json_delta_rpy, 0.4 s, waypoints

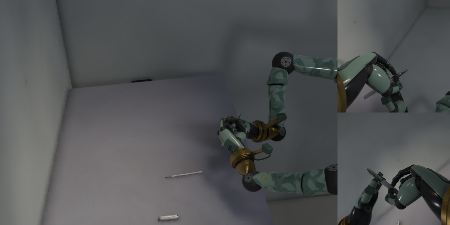R 502 -10 167, 50 85 20, 78 -53 33, 0, tips 16 29 90, 18 46 91, 6 37 56. L 483 -14 202, -39 -91 14, -87 31 -38, 0, tips 15 -29 91, 16 -46 92, 5 -37 56. Camera 686 1321 1022, -1 -87 -50, -100 6 -8

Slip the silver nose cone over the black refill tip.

{"right": {"position": {"x": -0.3, "y": -0.1, "z": 0.1}, "thumb": {"thumb_x": 1.5, "thumb_y": 13.3, "thumb_z": -7.2}, "index": {"index_x": 0.4, "index_y": -11.1, "index_z": -6.1}, "middle": {"middle_x": 0.0, "middle_y": 0.0, "middle_z": -1.7}}, "left": {"position": {"x": 0.7, "y": 0.4, "z": -0.3}, "rotation": {"roll": -0.1, "pitch": 0.0, "yaw": 0.0}, "grip": 0.12, "thumb": {"thumb_x": -0.5, "thumb_y": 7.6, "thumb_z": 0.4}, "index": {"index_x": -1.4, "index_y": -8.5, "index_z": -0.1}, "middle": {"middle_x": 0.0, "middle_y": -0.1, "middle_z": -1.4}}}
